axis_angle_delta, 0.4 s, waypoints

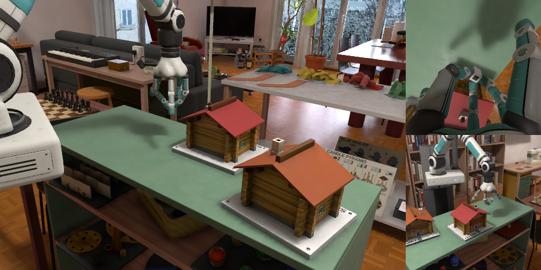R 559 263 129, 1 0 -100, 99 -14 1, 15, tips 0 -15 147, 103 -33 137, 10 15 147, -8 11 146, -102 -33 138. Base. Camera 87 -694 470, 49 78 -39, 85 -52 3

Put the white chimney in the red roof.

position: 0.9 -1.2 2.8; rotation: 0.01 0.03 1.00 17.7; gripper: 1.4; thumb: 0.0 0.1 0.0; index: 0.5 -0.2 -0.4; middle: -0.1 -0.2 -0.1; ring: -0.1 0.1 0.1; little: -0.5 -0.1 -0.4
base: 0.0 0.0 0.0
